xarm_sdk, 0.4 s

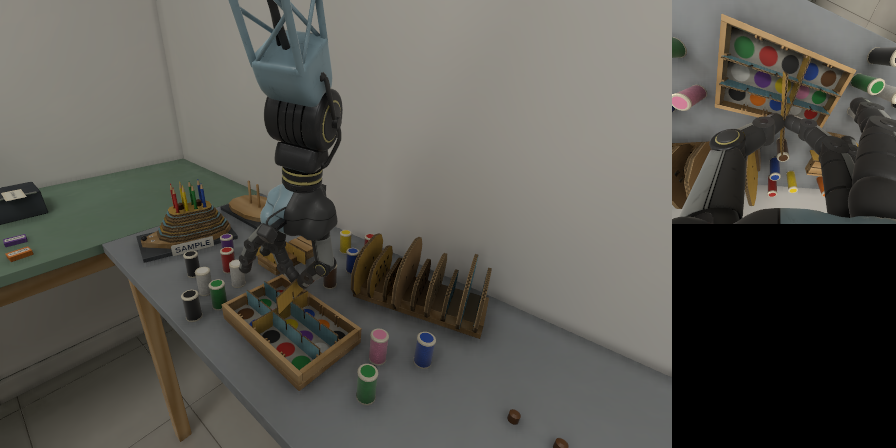R 667 -3 114, 3 10 -99, -14 99 10, 0, tips 0 -12 175, 30 95 176, 0 9 177, -30 97 176. Base. Camera 291 -358 477, 72 53 -45, 60 -80 2
arm.set_servo_cartesian([667.3, -3.0, 113.8, 174.4, 2.5, -172.1])
arm.set_gripper_position(0)
arm.move_thumb(0.0, -11.8, 175.3)
arm.move_index(30.3, 94.9, 176.0)
arm.move_middle(0.0, 9.3, 177.4)
arm.move_ring(-30.3, 97.4, 175.7)
base.move(0.0, 0.0, 0.0)

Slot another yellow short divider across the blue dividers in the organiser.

arm.set_servo_cartesian([638.3, -23.0, 103.3, 174.3, 2.7, -187.9])
arm.move_thumb(0.0, -3.6, 171.9)
arm.move_index(30.3, 94.7, 176.1)
arm.move_middle(0.0, -3.5, 171.8)
arm.move_ring(-30.3, 97.0, 175.8)
base.move(0.1, 0.0, 0.0)
